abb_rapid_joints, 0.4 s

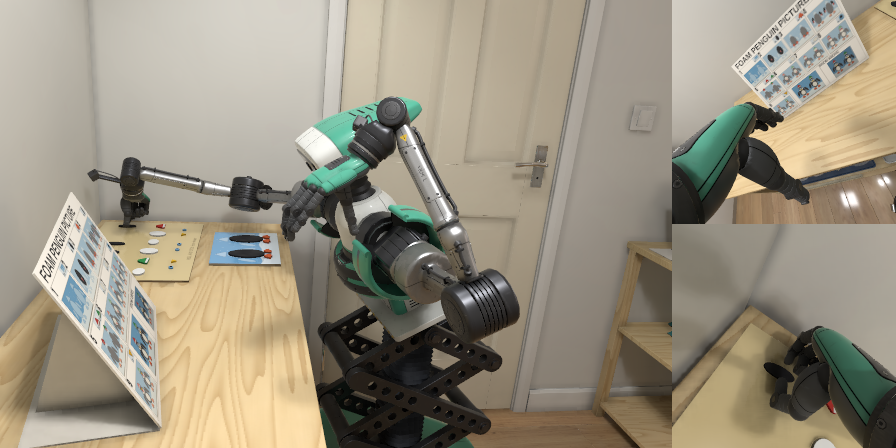R joints 100 47 -56 53 30 -102 92, 673 -552 11, 8 -1 -100, -15 -99 0, 11, tips 18 29 106, 18 65 108, 6 43 74, -10 40 66, -21 39 60. L joints 158 90 -66 125 110 -115 40, 339 330 272, 1 0 -100, -100 1 -1, 96, tips 15 12 123, 21 -106 124, 4 -106 125, -13 -107 122, -28 -104 102. Torso joints 66. Base. Camera 618 1187 561, -32 -90 -29, -95 31 7
T_ROB_R: MoveAbsJ [100.3,47.2,-56.3,52.9,29.6,-102.3,92.1], vmax, fine, tool0;
T_ROB_R: g_MoveTo 10.7;
T_ROB_R: Set_thumb [17.5,28.6,106.1];
T_ROB_R: Set_index [17.7,65.2,107.6];
T_ROB_R: Set_middle [6.3,43.3,74.3];
T_ROB_R: Set_ring [-9.6,39.9,66.3];
T_ROB_R: Set_little [-21.2,39.3,59.8];
T_ROB_L: MoveAbsJ [158.2,89.7,-65.6,125.3,110.0,-115.3,39.9], vmax, fine, tool0;
T_ROB_L: g_MoveTo 96.0;
T_ROB_L: Set_thumb [15.1,12.0,123.1];
T_ROB_L: Set_index [21.1,-105.7,124.2];
T_ROB_L: Set_middle [4.0,-106.2,125.3];
T_ROB_L: Set_ring [-12.5,-106.9,121.5];
T_ROB_L: Set_little [-28.1,-104.4,102.2];
Set_torso [66.3];
Set_base [0.0,0.0,0.0];

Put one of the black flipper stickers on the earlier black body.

T_ROB_R: MoveAbsJ [99.3,47.4,-56.1,53.2,29.7,-101.8,92.6], vmax, fine, tool0;
T_ROB_R: Set_thumb [17.6,28.4,106.1];
T_ROB_R: Set_index [17.1,65.2,107.6];
T_ROB_R: Set_middle [6.3,43.4,74.8];
T_ROB_R: Set_ring [-9.6,39.9,66.4];
T_ROB_R: Set_little [-21.0,39.3,59.9];
Set_base [0.1,-0.2,0.0];
